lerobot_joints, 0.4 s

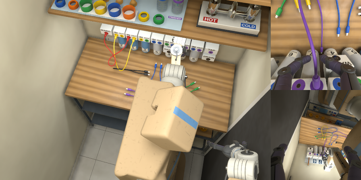R joints 119 11 -81 100 -65 33 4, 297 38 536, -10 48 -87, -98 -21 0, 126, tips 0 -74 146, 0 74 147. L joints 3 13 97 99 -14 -101 -85, 17 682 173, 1 21 -98, -100 3 0, 19, tips 0 17 146, 0 -19 146. Torso joints 753. Base. Camera 40 -288 1622, -15 41 -90, 97 23 -6
{"right_j1.pos": 118.8, "right_j2.pos": 11.4, "right_j3.pos": -81.1, "right_j4.pos": 99.9, "right_j5.pos": -65.5, "right_j6.pos": 32.5, "right_j7.pos": 4.4, "right_grip.pos": 100, "right_thumb_x.pos": 0.0, "right_thumb_y.pos": -74.5, "right_thumb_z.pos": 146.1, "right_index_x.pos": 0.0, "right_index_y.pos": 73.7, "right_index_z.pos": 146.7, "left_j1.pos": 3.1, "left_j2.pos": 13.3, "left_j3.pos": 97.0, "left_j4.pos": 99.2, "left_j5.pos": -14.2, "left_j6.pos": -100.6, "left_j7.pos": -85.5, "left_grip.pos": 15, "left_thumb_x.pos": 0.0, "left_thumb_y.pos": 17.4, "left_thumb_z.pos": 146.2, "left_index_x.pos": 0.0, "left_index_y.pos": -18.6, "left_index_z.pos": 146.3, "t1.pos": 752.6, "forward.pos": 0.0, "left.pos": 0.0, "turn_left.pos": 0.0}

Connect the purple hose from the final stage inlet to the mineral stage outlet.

{"right_j1.pos": 118.8, "right_j2.pos": 11.4, "right_j3.pos": -81.1, "right_j4.pos": 99.9, "right_j5.pos": -65.5, "right_j6.pos": 32.5, "right_j7.pos": 4.4, "right_grip.pos": 100, "right_thumb_x.pos": 0.0, "right_thumb_y.pos": -74.4, "right_thumb_z.pos": 146.1, "right_index_x.pos": 0.0, "right_index_y.pos": 73.6, "right_index_z.pos": 146.8, "left_j1.pos": 3.1, "left_j2.pos": 13.4, "left_j3.pos": 97.0, "left_j4.pos": 99.2, "left_j5.pos": -14.2, "left_j6.pos": -100.6, "left_j7.pos": -85.5, "left_grip.pos": 5, "left_thumb_x.pos": 0.0, "left_thumb_y.pos": 9.2, "left_thumb_z.pos": 146.2, "left_index_x.pos": 0.0, "left_index_y.pos": -12.2, "left_index_z.pos": 146.3, "t1.pos": 752.6, "forward.pos": 0.0, "left.pos": 0.0, "turn_left.pos": 0.0}
